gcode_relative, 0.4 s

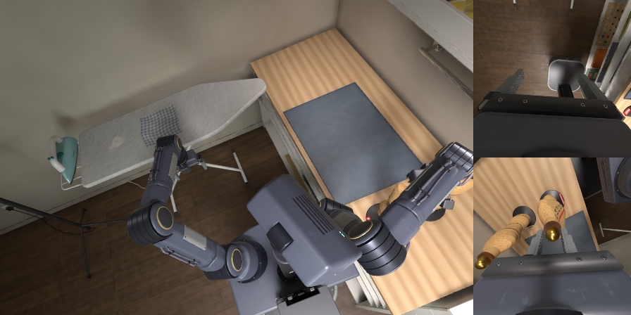R 30 -470 369, 0 0 -100, 39 92 1, 34. L 443 222 301, 0 0 -100, 0 -100 0, 110. Base. Camera -107 17 1260, 48 1 -87, -32 -93 -19

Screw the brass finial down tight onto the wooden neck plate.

T1 G91 G1 X0.3 Y0.0 Z0.6 A0.1 B-0.1 C50.0 S34.0
T2 G91 G1 X-0.3 Y-0.1 Z0.2
